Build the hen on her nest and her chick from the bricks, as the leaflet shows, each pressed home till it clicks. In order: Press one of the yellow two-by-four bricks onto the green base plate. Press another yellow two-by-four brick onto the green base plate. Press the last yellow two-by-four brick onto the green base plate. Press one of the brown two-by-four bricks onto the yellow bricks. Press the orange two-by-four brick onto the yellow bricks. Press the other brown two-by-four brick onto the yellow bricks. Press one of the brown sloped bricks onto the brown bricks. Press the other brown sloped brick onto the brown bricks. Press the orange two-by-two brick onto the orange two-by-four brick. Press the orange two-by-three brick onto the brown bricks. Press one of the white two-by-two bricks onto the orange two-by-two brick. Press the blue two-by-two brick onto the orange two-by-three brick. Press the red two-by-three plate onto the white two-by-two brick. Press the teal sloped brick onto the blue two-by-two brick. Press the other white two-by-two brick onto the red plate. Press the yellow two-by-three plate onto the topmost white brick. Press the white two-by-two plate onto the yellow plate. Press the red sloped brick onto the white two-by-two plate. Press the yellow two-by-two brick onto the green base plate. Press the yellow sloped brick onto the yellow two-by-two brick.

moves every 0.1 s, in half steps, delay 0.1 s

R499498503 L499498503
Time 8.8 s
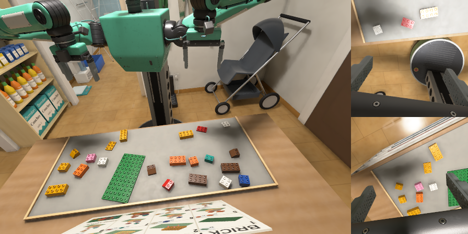C540 R402569393499600500599501483110e319523431 L518564397500600499402500517110e590509457

B501503502
B502512508
B504523516
B507535523
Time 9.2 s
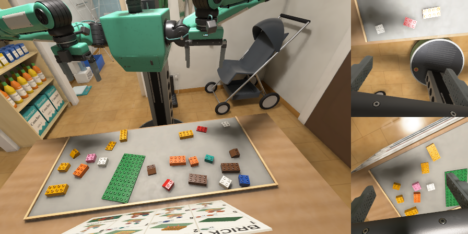C540 R406569391500600500599501485110e322522429 L522564397501600499401501516110e592509458

B509545530
B509554536
B510560541
B511564543
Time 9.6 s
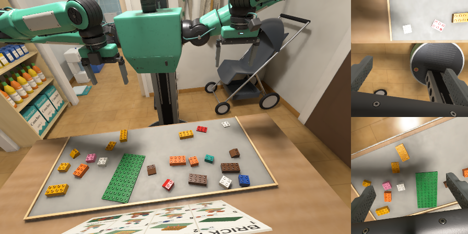C540 R433569382499600501600501492110e346522413 L548564397500600500400500508110e613509465

L500498504 B511566544
B511565544
B511563543
R495498503 B510558540
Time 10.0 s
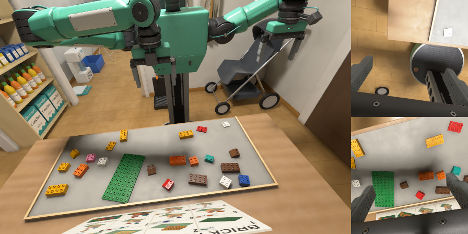C540 R476569373499600500600501505110e386522392 L589565403500600500400500495110e644509478

B508550534
B507541528
B506531521
B504519513
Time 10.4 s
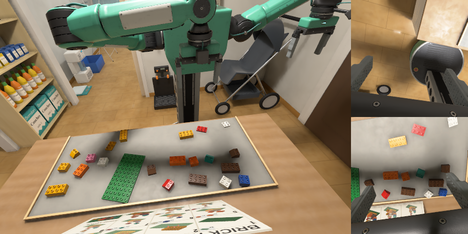C540 R514569371499600500599501516110e419522380 L622565412500600499401500484110e667509492

hold
hold
hold
hold
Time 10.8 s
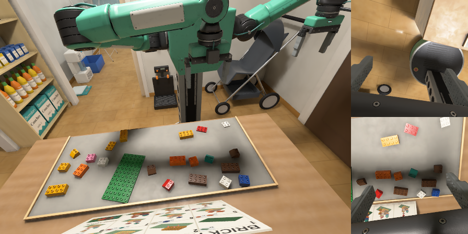C540 R518569370499600500598501518110e427523378 L626564413501600500402500483110e672509495

hold
hold
hold
hold
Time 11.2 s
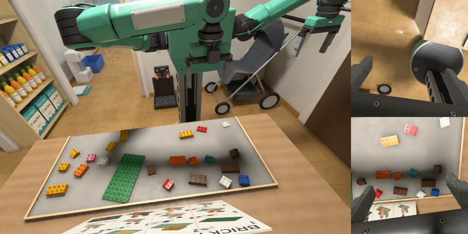C540 R519569370499600500598501518110e427522377 L627565413500600500402500483110e673509495

hold
hold
R497500502500500500472
R487512506
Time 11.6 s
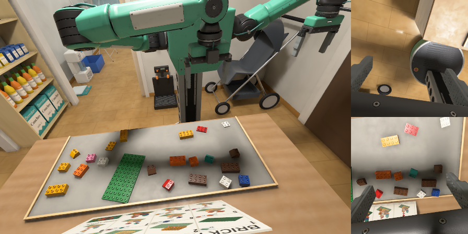C540 R518569370499600500598501518108e427522378 L626564413500600500402500483110e672509495

R474528512501500497500
R463552516
R459574517499498498500
R457594518e459546507
